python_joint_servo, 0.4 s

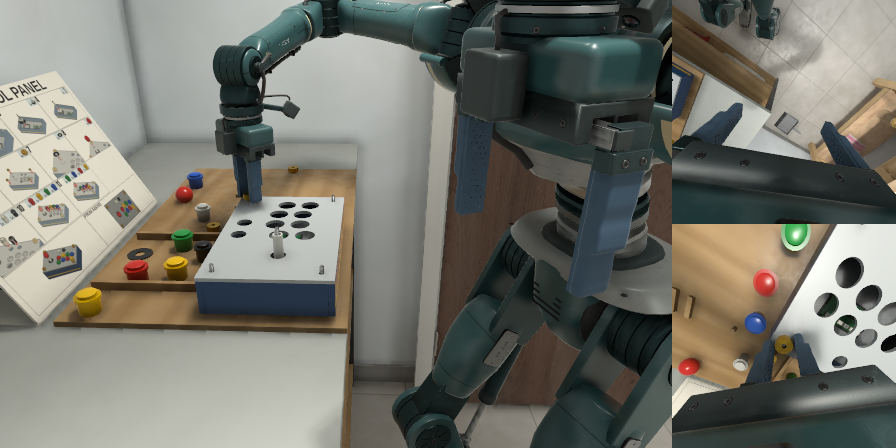R joints 105 62 -115 111 -87 77 -154, 423 -292 82, 0 0 -100, -35 94 0, 29. L joints 107 71 -80 124 -70 108 -123, 335 289 256, 0 0 -100, 0 100 0, 110. Torso joints 408. Base. Camera 546 537 401, -29 -86 -42, -95 32 -1
right.servo_j([1.832, 1.077, -2.000, 1.931, -1.521, 1.342, -2.679])
right.gripper.move(0.029)
left.servo_j([1.873, 1.235, -1.392, 2.158, -1.217, 1.893, -2.152])
left.gripper.move(0.110)
torso.move(0.408)
base.move(0.000, 0.000, 0.000)

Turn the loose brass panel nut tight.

right.gripper.move(0.013)
